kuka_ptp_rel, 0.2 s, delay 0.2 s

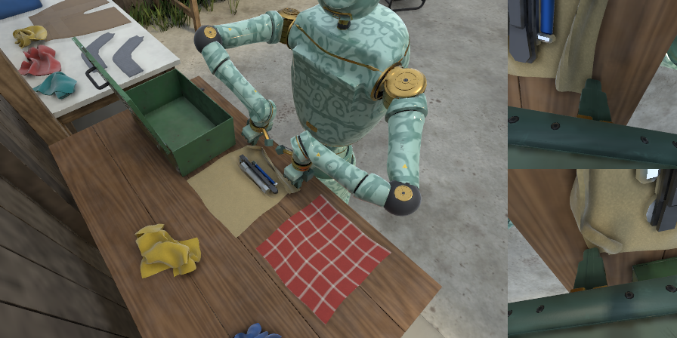R joints 110 15 -122 119 -119 88 -14, 369 -106 16, 0 -26 -97, 100 0 0, 0. L joints 78 43 -87 128 104 -110 30, 372 151 14, -1 1 -100, -100 0 1, 0. Torso joints 254. Base. Camera 826 497 863, -36 -47 -81, -78 62 -2

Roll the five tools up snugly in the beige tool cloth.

R: PTP_REL {A1 -0.13, A2 -0.17, A3 0.08, A4 1.07, A5 -0.42, A6 0.18, A7 1.25}
R: GRIP(0.3)
L: PTP_REL {A1 -0.06, A2 0.16, A3 -0.42, A4 1.21, A5 -0.26, A6 -0.11, A7 1.15}
